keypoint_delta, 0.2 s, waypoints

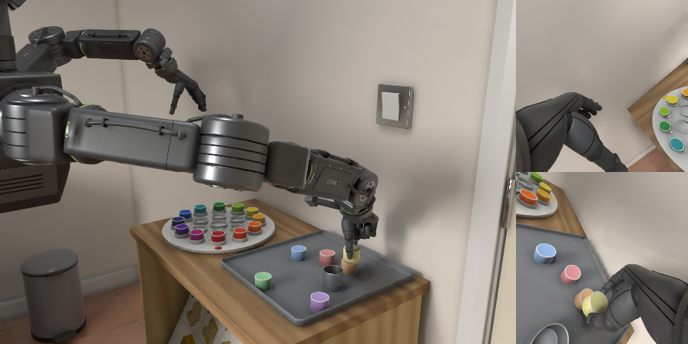R 193 414 877, 0 100 0, 39 0 92, 17, tips 13 18 104, 13 59 105, 5 36 56, -8 34 51, -18 33 45. L -200 177 1298, 0 100 0, -82 0 -58, 81, tips 13 10 103, 18 -89 104, 3 -90 105, -11 -90 102, -24 -88 86. Base. Camera 481, 0 27 96, 100 1 0

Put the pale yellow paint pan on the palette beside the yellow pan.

R453490556507500513491500487t501512498i501489497m500500498r500500499l500500499 L500500500500500501500500501 B500500500
